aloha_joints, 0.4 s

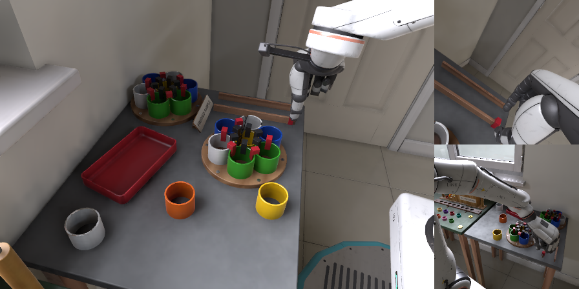R joints 8 -6 129 -67 65 85, 467 -194 59, 0 -7 -100, 16 -99 7, 19, tips 21 37 177, 22 96 178, 9 60 103, -14 58 91, -31 56 82. Torso joints 309. Base. Camera 432 476 493, 25 -70 -67, -93 -37 5
[0.134, -0.102, 2.257, -1.175, 1.129, 1.480, 0.14, 0.021, 0.037, 0.177, 0.022, 0.096, 0.178, 0.009, 0.060, 0.103, -0.014, 0.058, 0.091, -0.031, 0.056, 0.082, 0.309, 0.000, 0.000, 0.000]

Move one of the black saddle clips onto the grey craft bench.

[0.082, -0.237, 2.289, -1.106, 1.030, 1.247, 0.17, 0.021, 0.035, 0.177, 0.022, 0.098, 0.178, 0.009, 0.061, 0.105, -0.014, 0.057, 0.093, -0.031, 0.055, 0.084, 0.309, 0.000, 0.000, 0.000]
